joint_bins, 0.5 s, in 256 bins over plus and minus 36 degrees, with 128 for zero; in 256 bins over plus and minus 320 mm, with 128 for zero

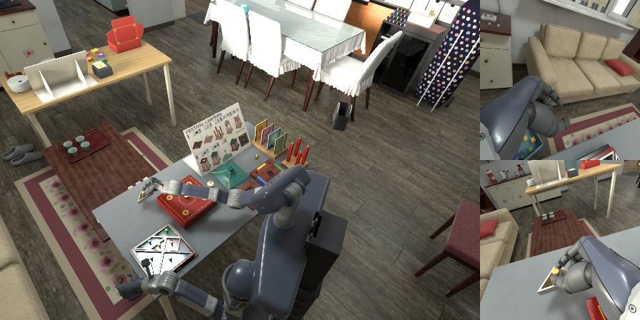R joints 4 50 -31 55 -6 -48 98, 769 -101 86, 57 49 -66, 65 -76 0, 2, tips 15 33 125, 16 58 126, 6 44 67, -10 40 59, -21 40 54. L joints 43 10 -33 113 -6 -61 77, 550 302 111, 72 -33 -61, -41 -91 1, 13, tips 15 -27 124, 15 -67 126, 7 -44 74, -10 -40 66, -21 -39 59. Torso joints 534. Base. Camera -6 542 1315, 25 -64 -73, -91 -42 5

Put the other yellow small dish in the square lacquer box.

162 120 116 196 218 99 34 0 128 128 128 128 128 128 128 128 127 128 128 128 128 128 128 128 128 128 128 128 128 128 33 128 128 128 128 128 128 128 128 128 128 128 128 128 128 128 128 128 128 128
